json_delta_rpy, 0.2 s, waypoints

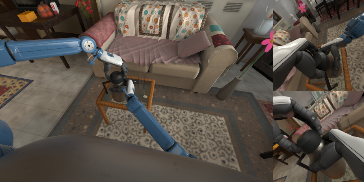R 680 299 147, 29 91 -30, 95 -31 -1, 110, tips 22 3 177, 30 135 181, 6 133 178, -17 138 173, -39 136 151. L 673 282 231, 0 0 -100, -49 87 0, 83, tips 15 -12 176, 33 -116 178, 6 -117 178, -18 -111 172, -39 -121 155. Camera 130 19 767, 63 14 -76, 22 -98 0

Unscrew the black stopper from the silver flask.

{"right": {"position": {"x": 0.0, "y": -0.5, "z": -6.5}, "rotation": {"roll": -0.4, "pitch": 0.2, "yaw": -2.2}, "grip": 0.70, "thumb": {"thumb_x": -3.9, "thumb_y": 30.7, "thumb_z": 0.0}, "index": {"index_x": -1.0, "index_y": -9.2, "index_z": 1.8}, "middle": {"middle_x": -0.3, "middle_y": -13.9, "middle_z": -0.5}, "ring": {"ring_x": 0.1, "ring_y": -6.7, "ring_z": 0.8}, "little": {"little_x": -0.5, "little_y": -1.2, "little_z": 0.5}}, "left": {"position": {"x": 1.1, "y": 0.6, "z": -0.5}, "rotation": {"roll": 0.2, "pitch": -0.6, "yaw": 10.5}, "grip": 0.50, "thumb": {"thumb_x": 16.5, "thumb_y": -35.4, "thumb_z": -3.6}, "index": {"index_x": -5.0, "index_y": 19.1, "index_z": -2.9}, "middle": {"middle_x": 0.0, "middle_y": 11.8, "middle_z": -1.9}, "ring": {"ring_x": 0.0, "ring_y": -0.6, "ring_z": -0.1}, "little": {"little_x": 0.0, "little_y": 0.9, "little_z": 0.0}}}
